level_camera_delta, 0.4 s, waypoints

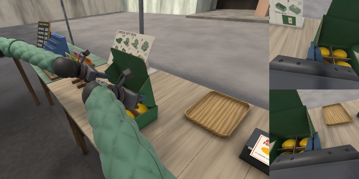R 10 346 489, 63 49 61, 70 -2 -71, 3. L -157 347 685, 71 50 50, 56 2 -83, 3. Base. Camera 513, -3 53 85, 100 5 0

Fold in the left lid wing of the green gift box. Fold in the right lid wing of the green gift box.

R485520505515521493501 L500515485504475483501 B500500500
